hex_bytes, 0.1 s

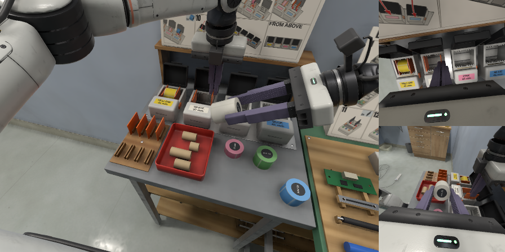R 100 272 288, -83 50 23, 27 0 96, 50. L 77 338 452, 3 99 12, 96 0 -26, 2. Base. Head 12 49. Camera 426, 0 75 66, 100 0 0

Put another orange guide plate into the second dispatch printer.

800800800800800800B0B7FF7EE804800800800FFF800800800800800
